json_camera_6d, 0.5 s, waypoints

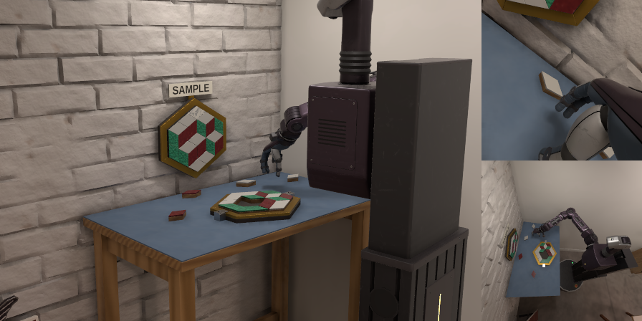R 99 34 1858, 0 98 21, -56 -17 81, 48, tips 13 9 105, 20 70 106, 5 70 106, -8 34 55, -18 32 50. Base. Camera 494, 0 -98 -21
{"arm": {"position": [0.099, 0.034, 1.858], "rotation": [-0.826, 0.117, -0.552, -0.564, -0.171, 0.808], "gripper": 0.048, "thumb": [0.013, 0.009, 0.105], "index": [0.020, 0.070, 0.106], "middle": [0.005, 0.070, 0.106], "ring": [-0.008, 0.034, 0.055], "little": [-0.018, 0.032, 0.050]}, "base": [0.000, 0.000, 0.000]}

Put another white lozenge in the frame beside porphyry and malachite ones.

{"arm": {"position": [0.172, 0.016, 1.984], "rotation": [-0.904, 0.088, -0.419, -0.428, -0.192, 0.883], "gripper": 0.049, "thumb": [0.012, 0.009, 0.105], "index": [0.020, 0.070, 0.106], "middle": [0.005, 0.071, 0.106], "ring": [-0.008, 0.033, 0.055], "little": [-0.018, 0.032, 0.050]}, "base": [0.000, 0.000, 0.000]}
